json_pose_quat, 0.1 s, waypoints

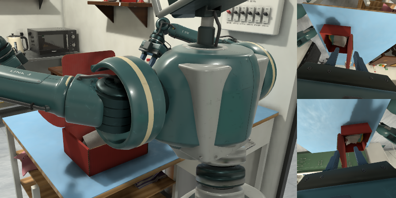R 528 -225 295, 0 53 -85, -99 -10 -6, 45. L 541 237 296, -2 -52 -85, 99 -13 6, 45. Base. Camera -368 501 570, 72 -61 -33, -64 -77 3
{"right": {"position": [0.528, -0.225, 0.295], "rotation": [0.204, -0.717, 0.641, 0.184], "gripper": 0.045}, "left": {"position": [0.541, 0.237, 0.296], "rotation": [0.201, 0.728, 0.630, -0.184], "gripper": 0.045}, "base": [0.000, 0.000, 0.000]}

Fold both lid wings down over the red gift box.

{"right": {"position": [0.556, -0.222, 0.295], "rotation": [0.214, -0.671, 0.678, 0.209]}, "left": {"position": [0.560, 0.229, 0.296], "rotation": [0.211, 0.683, 0.667, -0.211]}}
